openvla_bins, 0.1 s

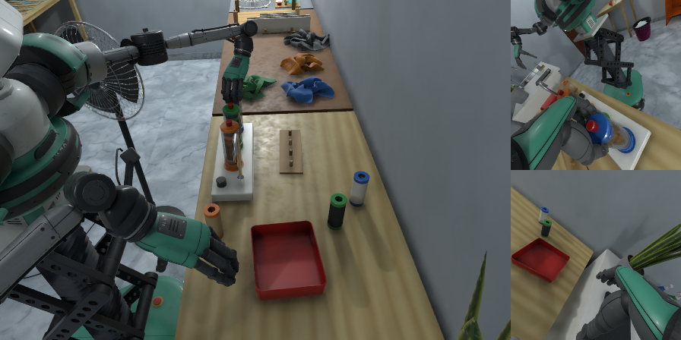R -99 159 585, 4 75 66, 100 -3 -3, 96, tips 15 -12 123, 21 106 124, 4 106 125, -13 107 122, -28 104 102. L -78 -263 1238, 4 75 66, 44 -61 66, 49, tips 15 -16 124, 21 -81 125, 4 -80 125, -12 -73 122, -28 -75 110. Base. Camera 806, -4 -75 -66

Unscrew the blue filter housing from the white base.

128 128 128 128 128 128 255 128 128 128 128 128 128 128 128 128 128 128 128 128 128 128 128 128 128 127 118 119 95 127 135 130 128 124 129 128 126 128 128 128 128 128 128 128 128 128 128
